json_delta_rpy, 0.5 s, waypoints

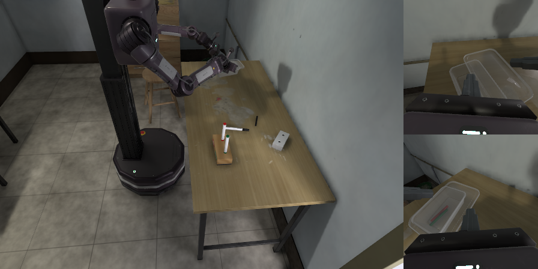R 583 215 817, 55 61 -58, 75 -67 1, 0. L 543 351 819, 80 -15 -58, -19 -98 -1, 0. Base. Camera 304 -1182 1614, 5 71 -71, 100 -3 3

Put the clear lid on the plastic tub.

{"right": {"position": {"x": -7.5, "y": 56.0, "z": -16.0}, "rotation": {"roll": 0.7, "pitch": -0.1, "yaw": 5.4}}, "left": {"position": {"x": -14.2, "y": 42.6, "z": -18.2}, "rotation": {"roll": -0.5, "pitch": -0.1, "yaw": 3.8}}, "base": {"forward": -0.1, "left": -0.1, "turn_left": 0.0}}
